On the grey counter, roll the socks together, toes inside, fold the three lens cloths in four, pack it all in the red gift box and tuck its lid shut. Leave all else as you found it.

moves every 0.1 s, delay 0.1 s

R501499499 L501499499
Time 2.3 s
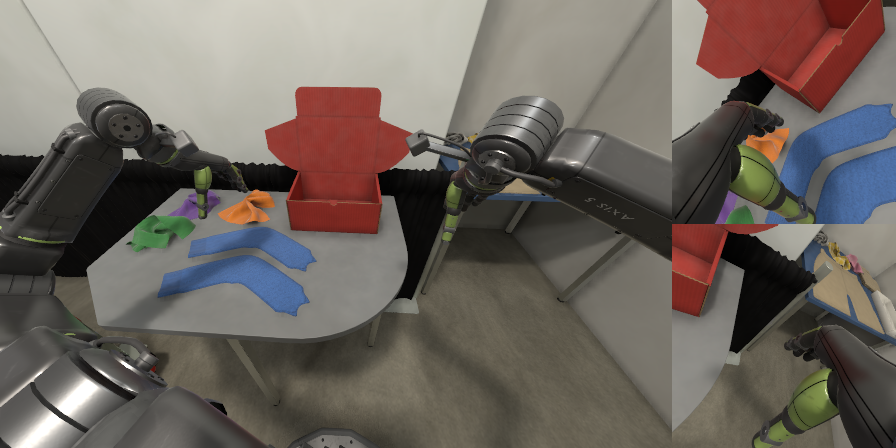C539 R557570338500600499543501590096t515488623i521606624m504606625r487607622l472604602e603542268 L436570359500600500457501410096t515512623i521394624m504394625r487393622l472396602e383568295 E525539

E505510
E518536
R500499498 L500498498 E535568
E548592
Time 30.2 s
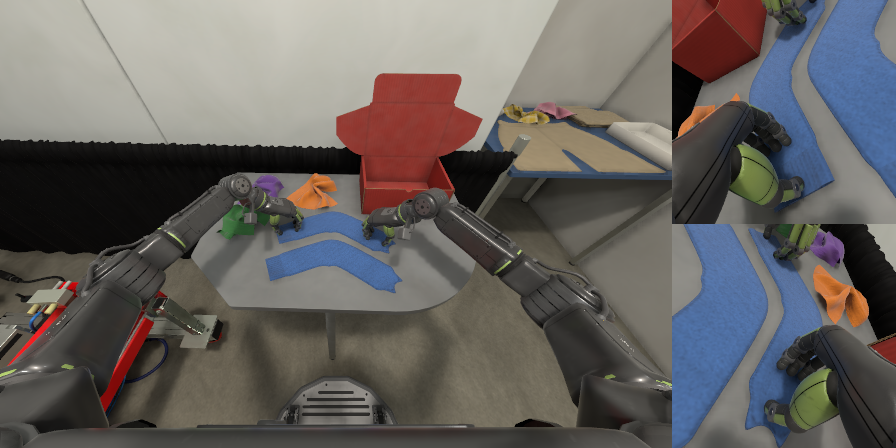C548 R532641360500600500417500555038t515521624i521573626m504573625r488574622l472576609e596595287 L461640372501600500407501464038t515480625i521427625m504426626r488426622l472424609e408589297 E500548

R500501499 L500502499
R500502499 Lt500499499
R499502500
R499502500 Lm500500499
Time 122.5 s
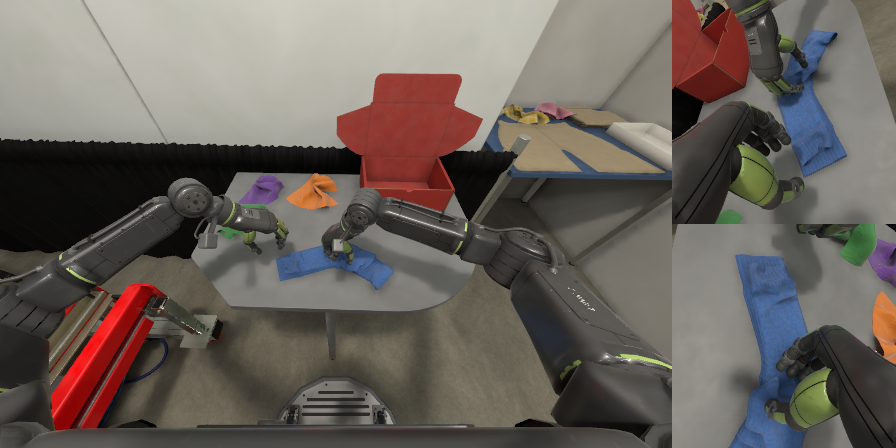C548 R504638341524596486417528548034t515522625i521571626m504571625r487571622l472573609e580584303 L456620339500600500407500464040t515481624i521425625m504426625r487425622l472423609e383582277 E500548

R502499499t501512497i500494498m500497499r500496500l500496500
Rt499500500i500499500m500497500r500501500l500501500
Rt500508498i500496499m500498499r500496500l500496500
Rt501513496i500493499m500496499
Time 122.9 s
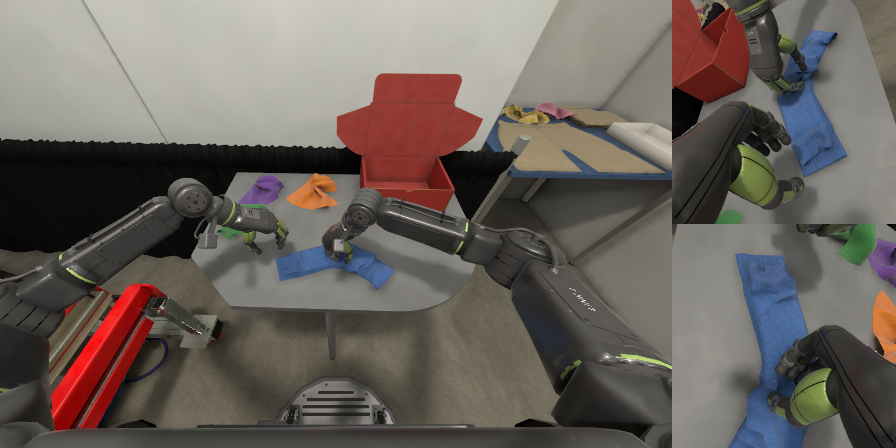C548 R505638341524596486417528548020t516531623i521565624m504568625r487566622l472568609e581584303 L456620339500600500407500464040t515481624i521425625m504426625r487425622l472423609e383582277 E500548

R501499499t503527490i500486496m500493498
Rt504530486i500483494m500491497r500498500l500498500
R502499498t503523488i499486494m501491497r500497500l500497500
Ri499486495m501493498r500496500l500496500
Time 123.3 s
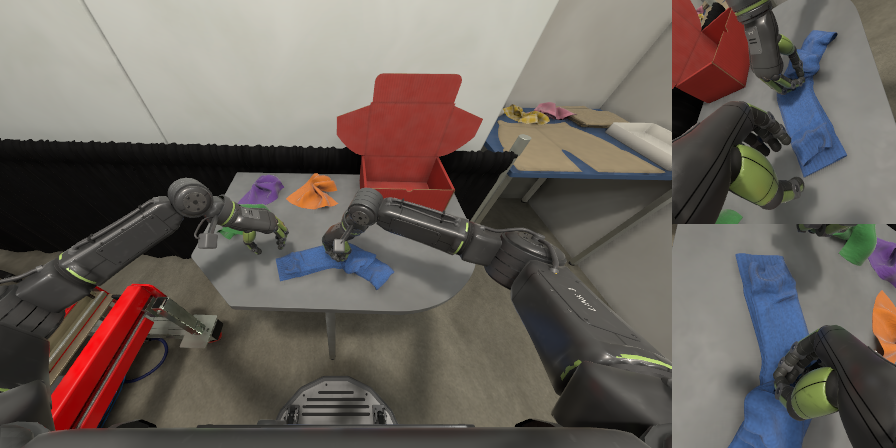C548 R505638341524596486417528548000t517550617i521557623m504561623r487562622l472565609e581584303 L456620339500600500407500464040t515481624i521425625m504426625r487425622l472423609e383582277 E500548

Rt503513493i499486495
R501499499t499482508i501502502m499502503r500499500l500499500
R502499499t500486507i500503501m499505503r500498500l500498500
Rt501498502i499497499m500501501r500497500l500497500
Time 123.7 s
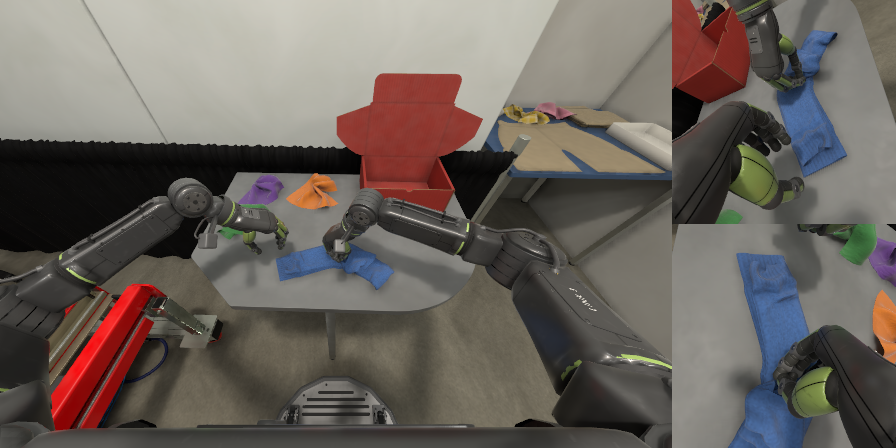C548 R505638340524596486417528548000t516551617i521558624m505556622r487559622l472561609e581584303 L456620339500600500407500464040t515481624i521425625m504426625r487425622l472423609e383582277 E500548

R502499498t500496502i500501500m500502501
Rt501513495i500493498m500496499
Rt503523488i500487495m500493497
Rt505532481i499482492m500490496
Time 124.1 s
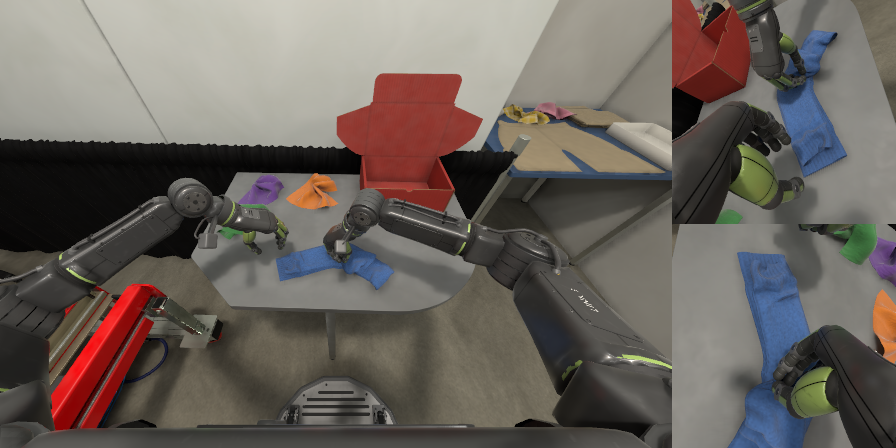C548 R505638340524596486417528548000t516544622i521557624m504559624r487556622l472558609e582584302 L456620339500600500407500464040t515481624i521425625m504426625r487425622l472423609e383582277 E500548

Rt505525485i499484493r500499500l500499500
Rt504520488i498484493m500495498
Rt500484506i499500501m500502502r500501500l500501500
Rt501494504i498499500r500499500l500499500
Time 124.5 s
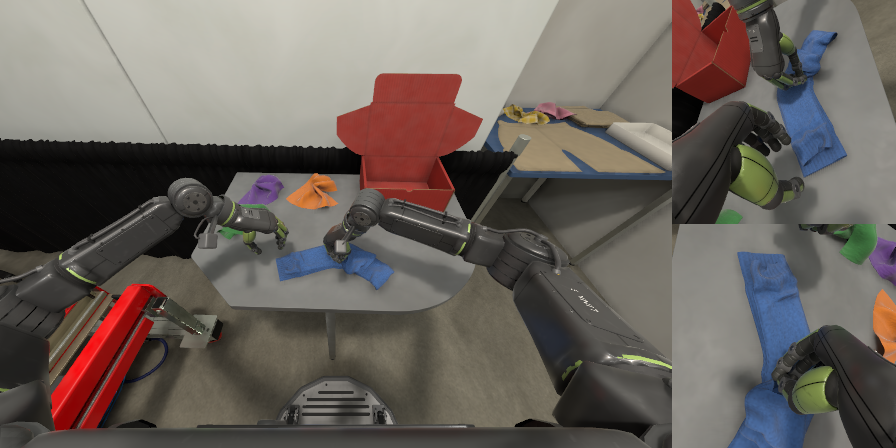C548 R505638340524596486417528548000t515553618i522556624m504554623r487555622l472557609e582584302 L456620339500600500407500464040t515481624i521425625m504426625r487425622l472423609e383582277 E500548

Rt500491506i500498501m500500503r500494500l500494500
R501499499i500497501m500497501r500494500l501494500
Rt500500502r500494500l501494500
Rt501504500i500494500m500494500r500496499l501496500
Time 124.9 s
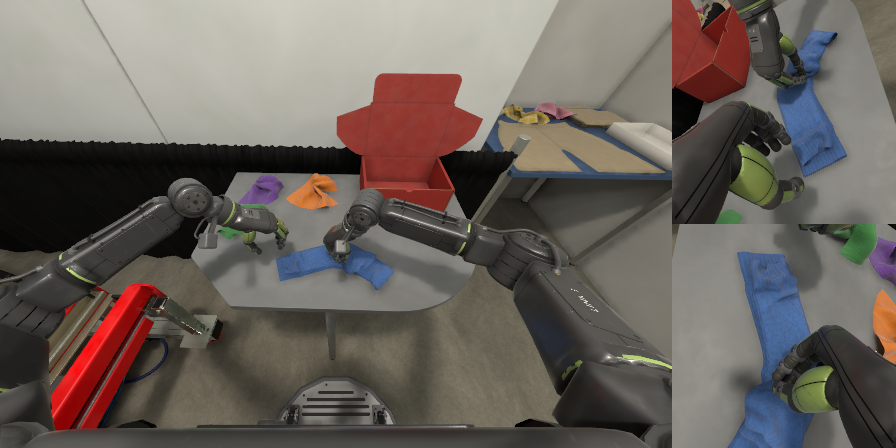C548 R505638340524596486417528548000t514543624i521556626m504554626r487551622l472553610e582584302 L456620339500600500407500464040t515481624i521425625m504426625r487425622l472423609e383582277 E500548

Ri500493499m500495500
Ri500492498m500494500
Rt501511496i499492497m501497498
Rt503530487i498482492m501491495
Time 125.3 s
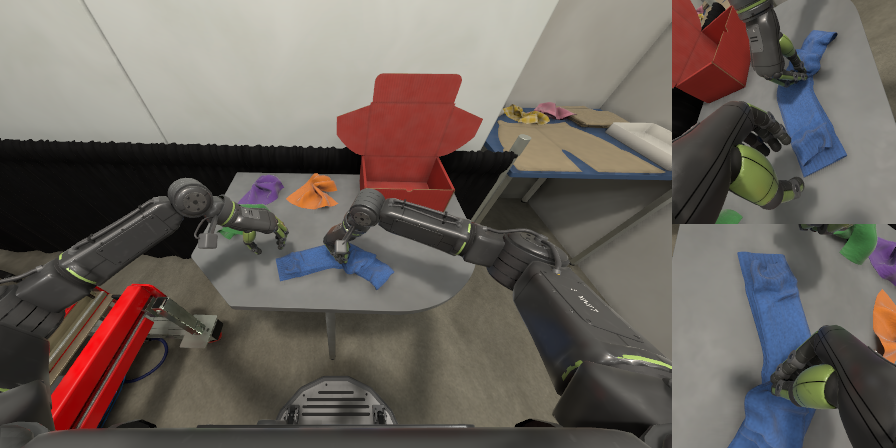C548 R505638340524596486417528548000t515543625i521552626m503550626r487548621l473549610e582584302 L456620339500600500407500464040t515481624i521425625m504426625r487425622l472423609e383582277 E500548

Rt506544476i497475488m502488493
Rt507545474i497473487m502487493
Rt508540475
hold
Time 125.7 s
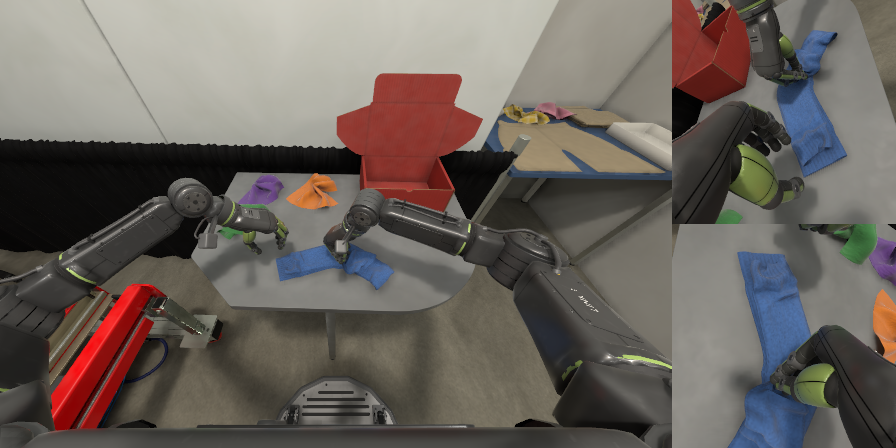C548 R506638340524596486417528548000t513550623i522551626m502548625r487547621l473549610e582584302 L456620339500600500407500464040t515481624i521425625m504426625r487425622l472423609e383582277 E500548

Rt508538475m503487493
hold
Rt508538476
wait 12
R503500499500501499500
R505501498499502498500
R508502498498503497500
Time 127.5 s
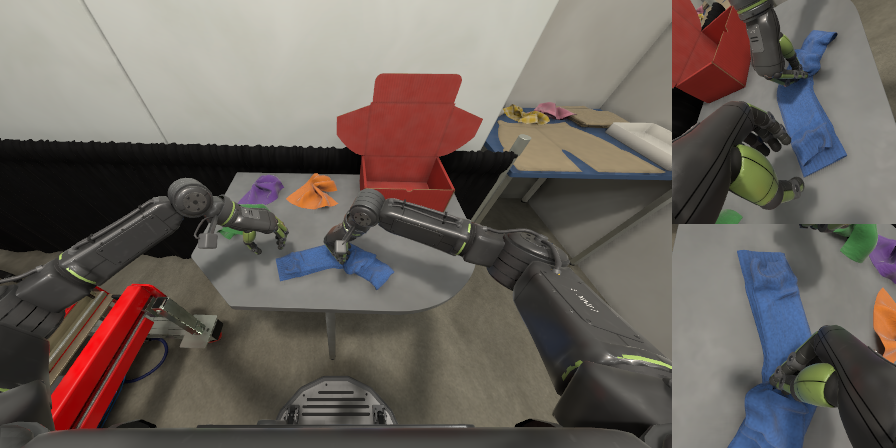C548 R506638340525596486418529549000t513551623i522550626m503548625r487547621l473549610e582584302 L456620339500600500407500464040t515481624i521425625m504426625r487425622l472423609e383582277 E500548

R509501498497503496500
R509500497497502496500
R509499496497501496500
R510500495498501496500
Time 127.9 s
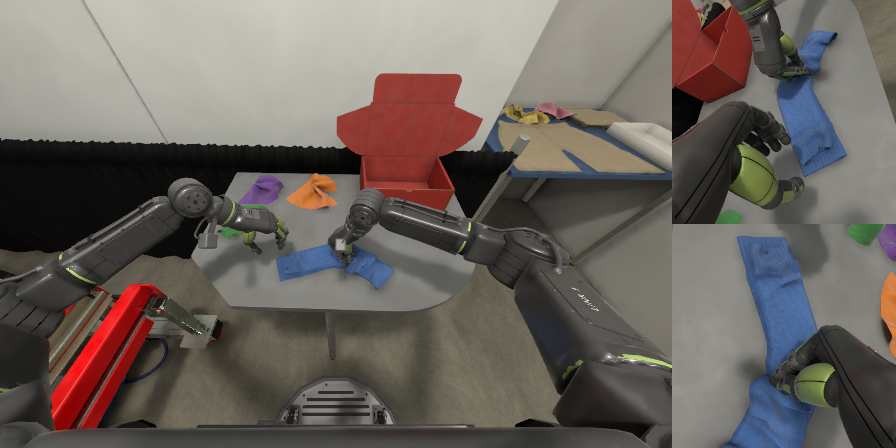C548 R510639339530593481421536551000t513551623i522550626m503548625r487547621l473549610e582583303 L456620339500600500407500464040t515481624i521425625m504426625r487425622l472423609e383582277 E500548

R510500495498501497500
R509499495
R510499495499500499500
R510499495
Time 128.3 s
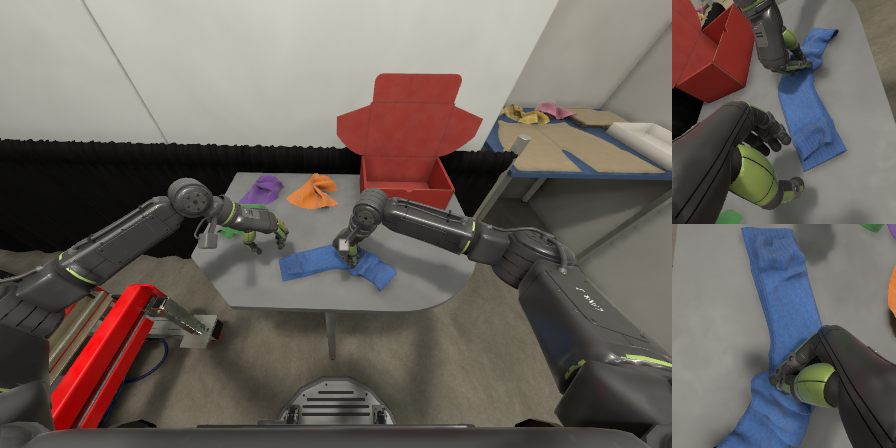C548 R514639337533592478423540550000t513551623i522550626m503548625r487547621l473549610e584583302 L456620339500600500407500464040t515481624i521425625m504426625r487425622l472423609e383582277 E500548

R509499495
R510498496
R510498496
R508498496
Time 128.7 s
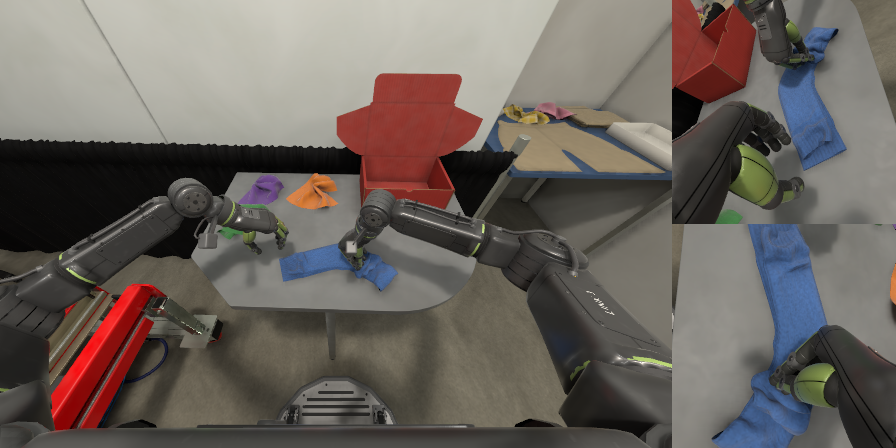C548 R518639336534592478423540550000t513551623i522550626m503548625r487547621l473549610e587583301 L456620339500600500407500464040t515481624i521425625m504426625r487425622l472423609e383582277 E500548

R505498497
hold
R501499499
hold
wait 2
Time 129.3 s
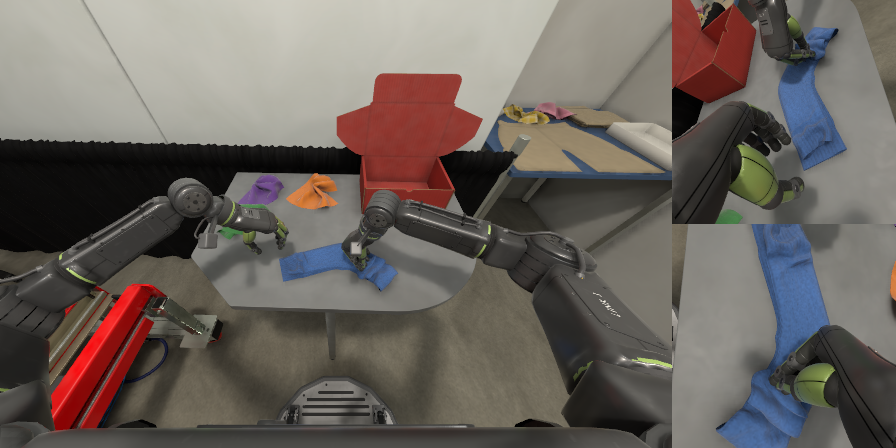C548 R519639335534592478423540550000t513551623i522550626m503548625r487547621l473549610e589582300 L456620339500600500407500464040t515481624i521425625m504426625r487425622l472423609e383582277 E500548

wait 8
R501499499
R503499498
R505499497
R507498496
R508498495
R509498495
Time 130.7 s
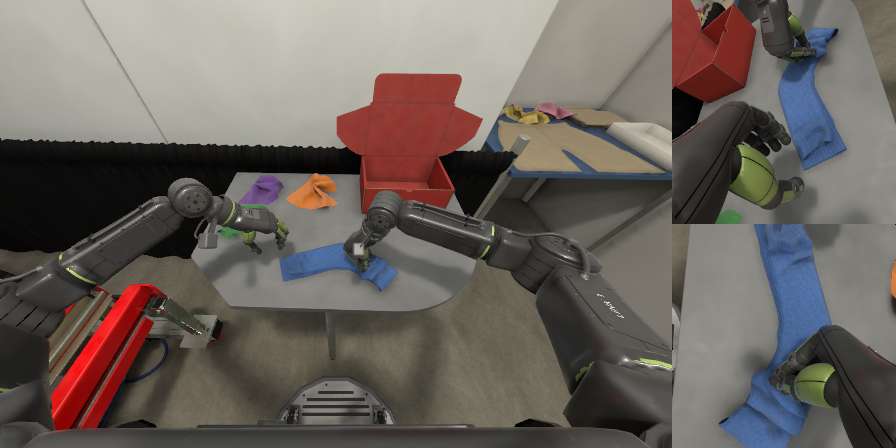C548 R521638334533592478423540550000t513551623i522550626m503548625r487547621l473549610e591582299 L456620339500600500407500464040t515481624i521425625m504426625r487425622l472423609e383582277 E500548

R509498495
R509497495501500500500
R509497495
R509497494501500501500
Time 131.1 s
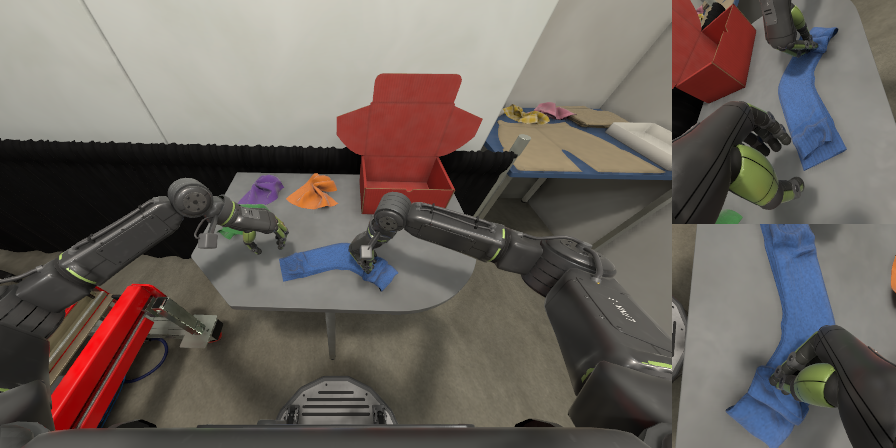C548 R524638332533592478423540550000t513551623i522550626m503548625r487547621l473549610e594582297 L456620339500600500407500464040t515481624i521425625m504426625r487425622l472423609e383582277 E500548

R509497494501500502500
R510497494502500503500
R510497494502500504500
R509498495502500504500
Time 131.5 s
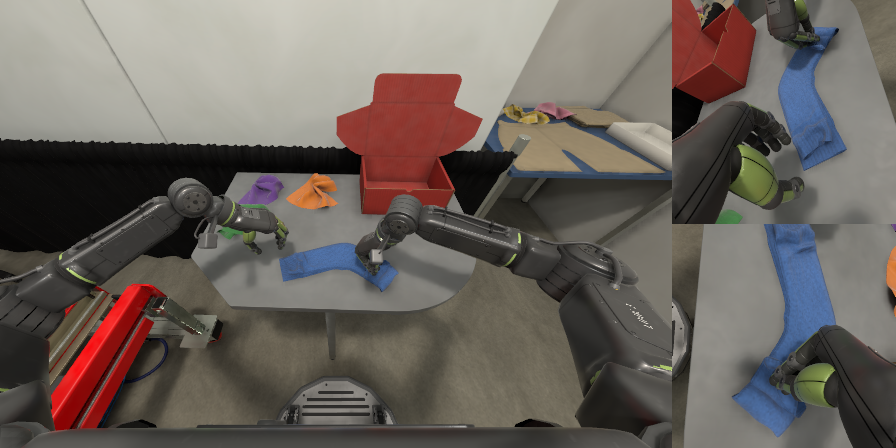C548 R529637330530593481422536551000t513551623i522550626m503548625r487547621l473549610e601581292 L456620339500600500407500464040t515481624i521425625m504426625r487425622l472423609e383582277 E500548

R509498495502500503500
R509498494502500503500e512496491
R509498493502500503500
R507499495502500503500
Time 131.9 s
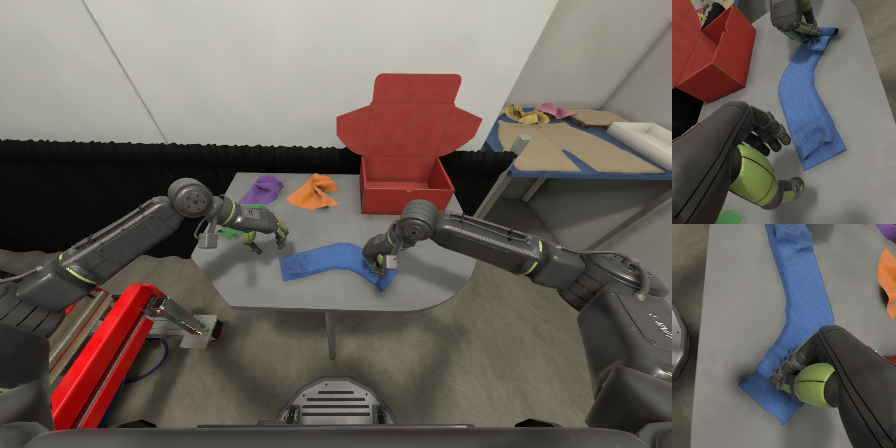C548 R532636328526595483421531552000t513551623i522550626m503548625r487547621l473549610e605581289 L456620339500600500407500464040t515481624i521425625m504426625r487425622l472423609e383582277 E500548

R505500497502500502500
R502499498501500501500
hold
R500499499t502494502i499500500m501502500r501503500l500503500
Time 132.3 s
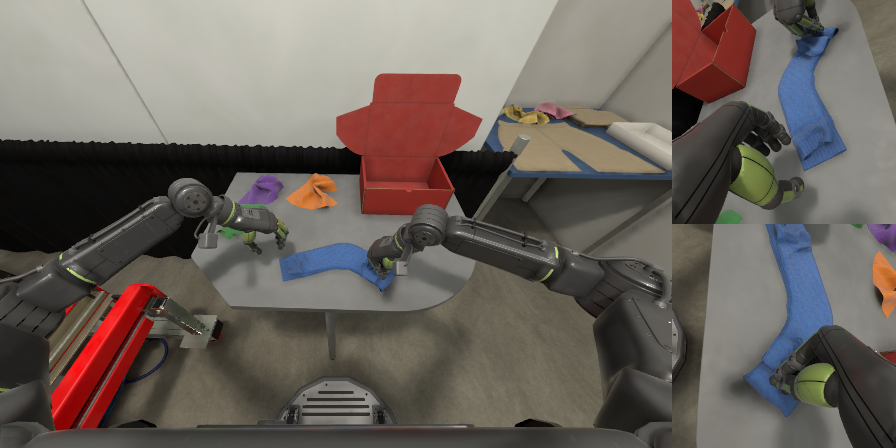C548 R533636327523596485420527553000t513551623i522550626m503548625r487547621l473549610e608580286 L456620339500600500407500464040t515481624i521425625m504426625r487425622l472423609e383582277 E500548

Rt501492500i500501500m500503500l500504500
Rt500492500
hold
Rt500501499i500498500m499501501
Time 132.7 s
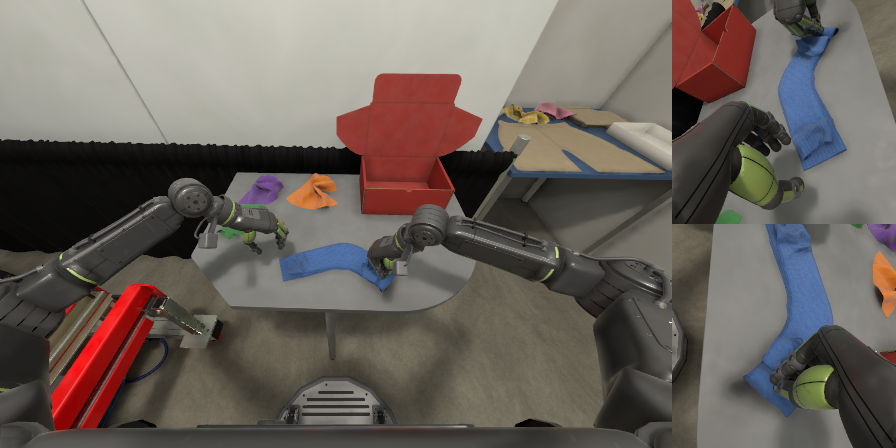C548 R533636327523596485420527553000t514546623i522551626m504549625r488550621l473552610e608580286 L456620339500600500407500464040t515481624i521425625m504426625r487425622l472423609e383582277 E500548

Rt500502499i501501501
hold
Rt501502499i501500500
Rt501501499m501499499
hold
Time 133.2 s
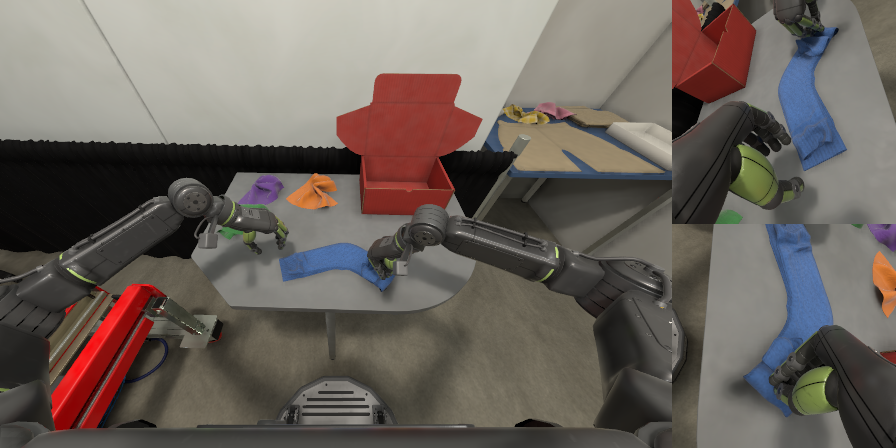C548 R533636327523596485420528553000t513543623i523550626m503551626r488550621l473553610e608580286 L456620339500600500407500464040t515481624i521425625m504426625r487425622l472423609e383582277 E500548

Rt501502499i499500500
Rt501503499
R500498499i499500500r500501500
R501495499501500501500t501500500i501502501m500501500r499502500l500501500
R501491499501500503500t500494500i502507501m500505500r499506500l500505500
R500487499501500503500t500491501i501508501m500507500r500507500
R500486499502500503500t500490501i501509501m500508500r500508500l501506499
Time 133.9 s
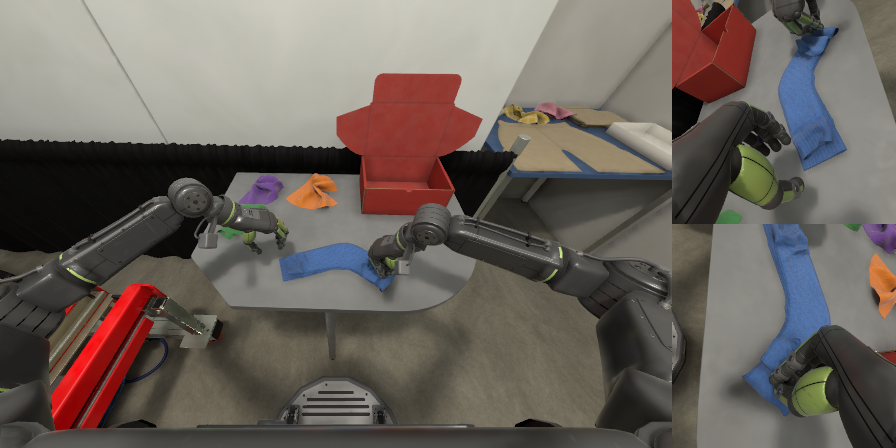C548 R534634327521597486419525553000t513541623i523552626m503553625r487554621l473556610e610579285 L456620339500600500407500464040t515481624i521425625m504426625r487425622l472423609e383582277 E500548

R499488500502500504500t501493501i500511501l500506500
R498491500502500504500t501495500i499507499m500505500r500505501l500507500
R495493501502500503500t501497500i499507499
R493494504502500502500t501496500i499508499m501504500r500504500l500505500
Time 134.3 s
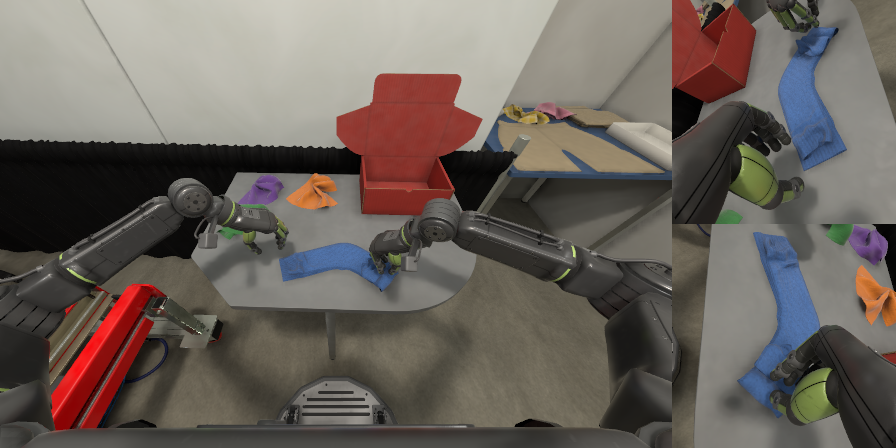C548 R532630327516598489418519554013t514532623i522558627m503561625r487561622l473563609e611578284 L456620339500600500407500464040t515481624i521425625m504426625r487425622l472423609e383582277 E500548

R490495506502500502500t501498501i500506499
R488496506501500502500t501497501i499505499m501504500r500504500l500504500
R487497506501500502500m500503500
R488498506501500502500t500496500i499503500m500504500r500504500l500504500
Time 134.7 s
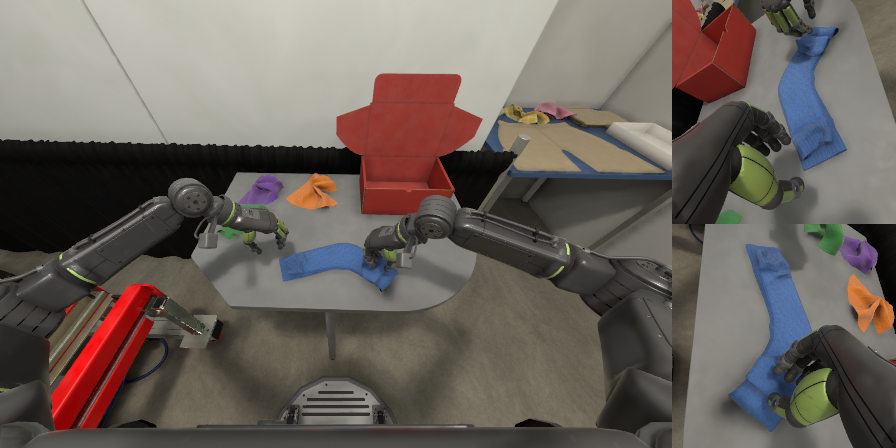C548 R528628330513599491417516554021t515529624i522565626m504564626r487565621l473567609e609579286 L456620339500600500407500464040t515481624i521425625m504426625r487425622l472423609e383582277 E500548

R489499505501500502500t500497500
R490499504501500502500t500496500i500504500m500504500r500504500l500504500
R490500505
R490501505501500501500t500496500i500504500m500504500r500504500l500504500
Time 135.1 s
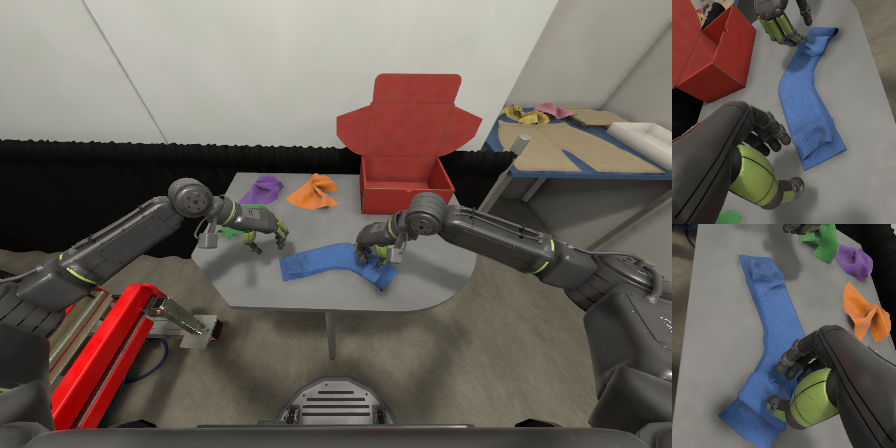C548 R523628332510599492417513554028t515526624i521568626m504568626r487569621l473571609e605580289 L456620339500600500407500464040t515481624i521425625m504426625r487425622l472423609e383582277 E500548

R489502505502500501500
R491503505t500496500i500503500m500503500r500503500l500503500
R493503503500500501500
R495502502500500501500
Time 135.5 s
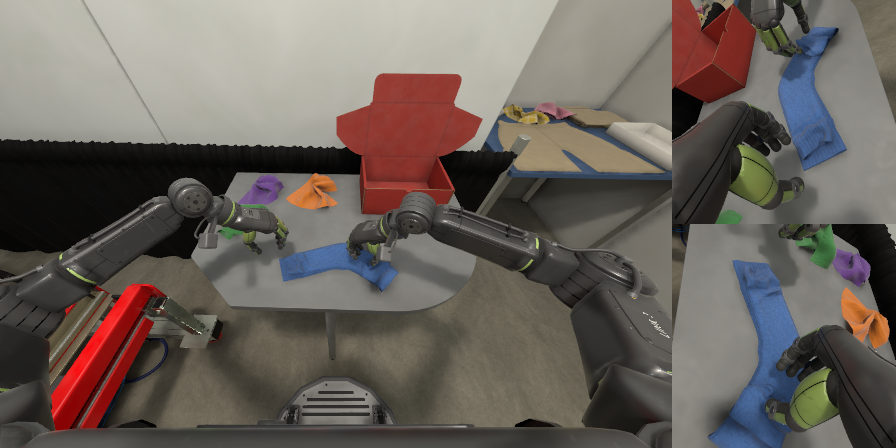C548 R519629335509599494417511555035t515522624i521572625m504572626r487573622l473575609e602582291 L456620339500600500407500464040t515481624i521425625m504426625r487425622l472423609e383582277 E500548

hold
hold
hold
R504499498501500500500
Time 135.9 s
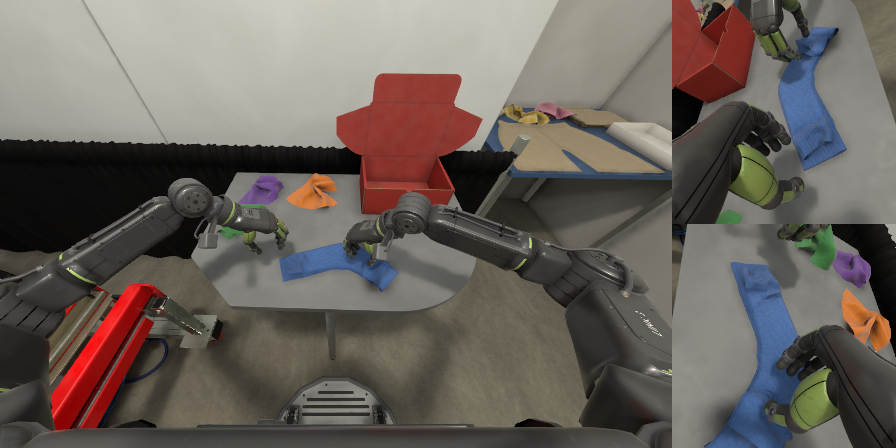C548 R518630336509599494417511555038t515520624i521573625m504573626r487573622l473576609e601583292 L456620339500600500407500464040t515481624i521425625m504426625r487425622l472423609e383582277 E500548

R507501496
R510503495501500501500
R511504495
R510505495501500501500
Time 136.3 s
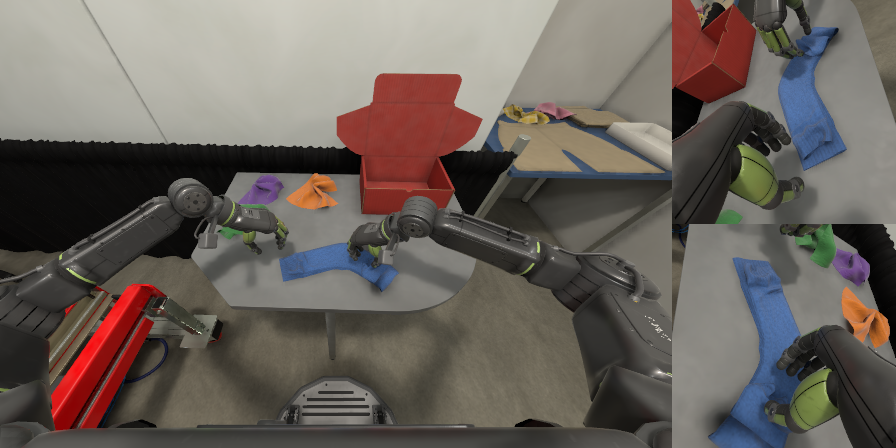C548 R521631335508600495417509555038t515520624i521573625m504573626r487573622l473576609e603583290 L456620339500600500407500464040t515481624i521425625m504426625r487425622l472423609e383582277 E500548

R508506496
R505507498
R502508499
R501510499
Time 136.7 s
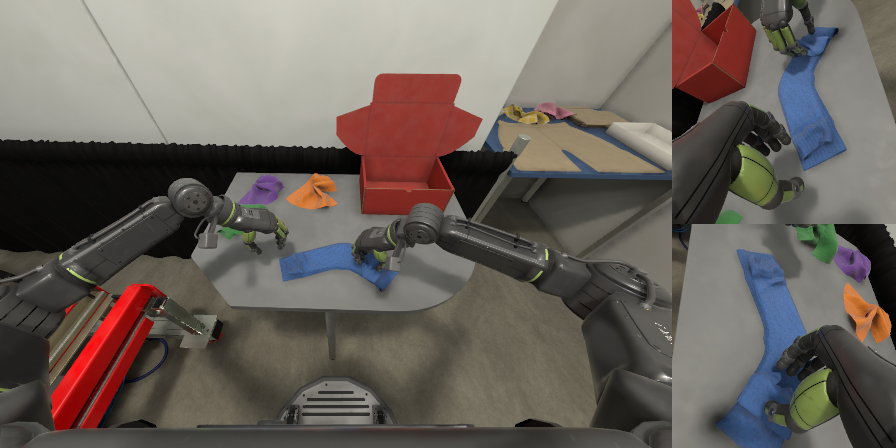C548 R523635334507600496417509555038t515520624i521573625m504573626r487573622l473576609e606584286 L456620339500600500407500464040t515481624i521425625m504426625r487425622l472423609e383582277 E500548

R501510499
R500508499
R500505499
R500503499
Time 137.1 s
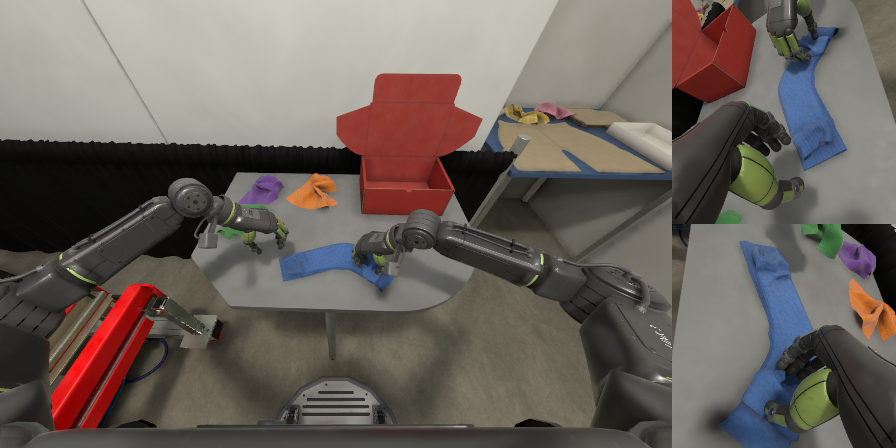C548 R523638333507600495417509555038t515520624i521573625m504573626r487573622l473576609e605586286 L456620339500600500407500464040t515481624i521425625m504426625r487425622l472423609e383582277 E500548

hold
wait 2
Rt501506500i500498500m500498500r500494500l500494500
Rt501514498i500494499m500496499
Rt502522495i500489498m500494498
